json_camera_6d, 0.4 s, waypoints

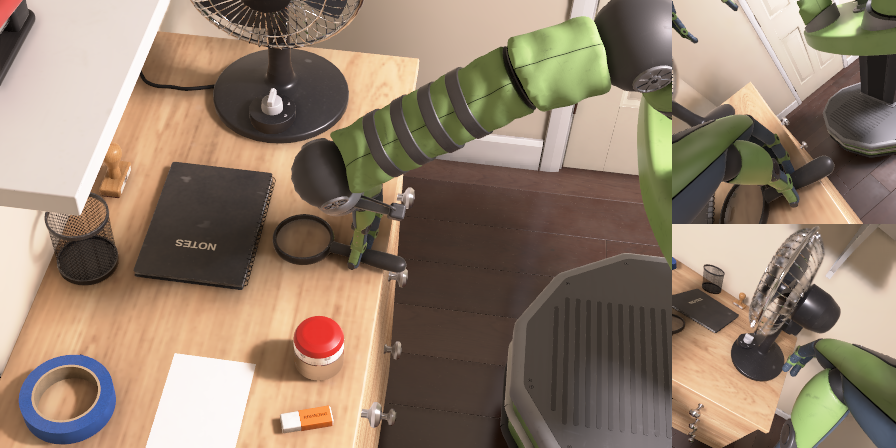R 152 -351 1601, 0 67 75, -99 -12 10, 118, tips 15 -28 141, 23 110 144, 6 110 144. L 30 36 1513, -3 71 70, -32 66 -68, 16, tips 14 -26 147, 22 -57 144, 6 -56 143. Camera 1168, 1 -67 -75
{"right": {"position": [0.152, -0.351, 1.601], "rotation": [-0.155, 0.737, -0.658, -0.988, -0.117, 0.102], "gripper": 0.118, "thumb": [0.015, -0.028, 0.141], "index": [0.023, 0.110, 0.144], "middle": [0.006, 0.110, 0.144]}, "left": {"position": [0.030, 0.036, 1.513], "rotation": [0.949, 0.238, -0.208, -0.315, 0.658, -0.684], "gripper": 0.016, "thumb": [0.014, -0.026, 0.147], "index": [0.022, -0.057, 0.144], "middle": [0.006, -0.056, 0.143]}}

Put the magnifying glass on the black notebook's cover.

{"right": {"position": [0.152, -0.352, 1.601], "rotation": [-0.155, 0.737, -0.658, -0.988, -0.118, 0.101], "gripper": 0.118, "thumb": [0.015, -0.028, 0.141], "index": [0.023, 0.110, 0.144], "middle": [0.006, 0.110, 0.144]}, "left": {"position": [0.030, 0.009, 1.481], "rotation": [0.949, 0.239, -0.208, -0.316, 0.657, -0.685], "gripper": 0.001, "thumb": [0.018, -0.052, 0.145], "index": [0.020, -0.040, 0.137], "middle": [0.005, -0.047, 0.139]}}
